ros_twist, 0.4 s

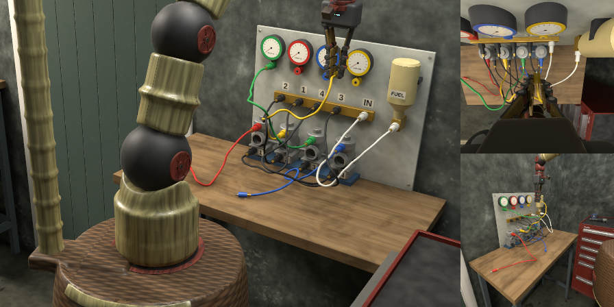R 618 -310 345, 7 -1 -100, -36 -93 -1, 13. Base. Camera -915 -297 746, 91 15 -39, 18 -98 3

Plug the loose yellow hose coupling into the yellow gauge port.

twist: {linear: {x: 0.083, y: -0.069, z: -0.083}, angular: {x: 0.00, y: 0.00, z: 0.00}}
gripper: {position: 0.000}
cmd_vel: {linear: {x: 0.000, y: 0.000}, angular: {z: 0.000}}
